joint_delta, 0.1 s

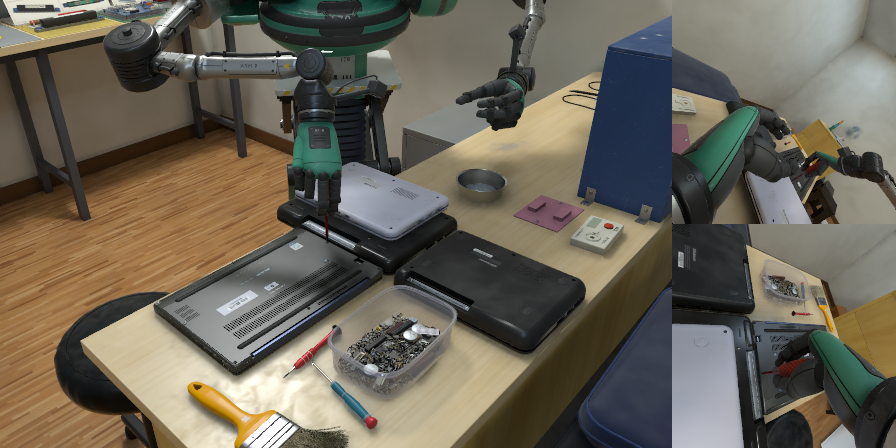R joints 75 38 -80 111 41 -85 71, 493 -71 95, -11 -6 -99, 99 0 -11, 9, tips 15 33 124, 23 58 125, 6 56 124, -10 43 56, -22 42 51. L joints -66 58 31 138 41 22 95, 363 211 207, 37 -93 -2, -93 -36 -3, 42, tips 15 -18 124, 23 -75 126, 6 -75 125, -10 -40 66, -21 -39 60. Torso joints 227. Base. Camera 1373 -137 584, -85 8 -51, 11 99 -2

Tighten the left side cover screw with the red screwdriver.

R481437518459471364684491t502516495i498490496m500496498r500500500l500500500 L501501500500501499500501t500500500i500500500m500500500r500500500l500500500 B500500500
